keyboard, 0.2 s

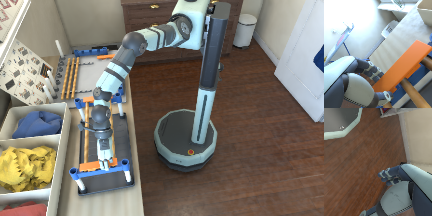R 375 1296 1514, 28 84 46, -96 25 13, 81, tips 13 -10 103, 18 89 104, 3 90 105, -11 90 102. L -223 835 475, -3 100 -3, -20 3 98, 25, tips 13 -20 105, 20 -58 105, 5 -58 105, -8 -36 46. Base. Camera 1854, 0 74 67, 100 0 0

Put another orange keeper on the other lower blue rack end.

L> f5 k1 x15
